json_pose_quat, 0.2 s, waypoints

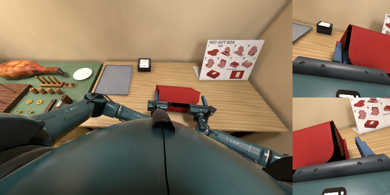R 488 -252 115, 100 0 -2, 0 -100 -1, 76. L 486 -18 116, 100 2 -4, 2 -100 1, 2. Base. Head 7 55. Camera 102 9 605, 58 7 -81, 12 -99 0
{"right": {"position": [0.488, -0.252, 0.115], "rotation": [0.004, -0.715, 0.006, -0.699], "gripper": 0.076}, "left": {"position": [0.486, -0.018, 0.116], "rotation": [0.001, -0.722, -0.011, -0.692], "gripper": 0.002}, "base": [0.000, 0.000, 0.000], "head": [0.122, 0.952]}

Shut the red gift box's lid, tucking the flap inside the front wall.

{"right": {"position": [0.450, -0.267, 0.115], "rotation": [0.003, -0.717, 0.006, -0.697]}, "left": {"position": [0.486, -0.017, 0.116], "rotation": [-0.002, -0.720, -0.013, -0.694], "gripper": 0.000}}
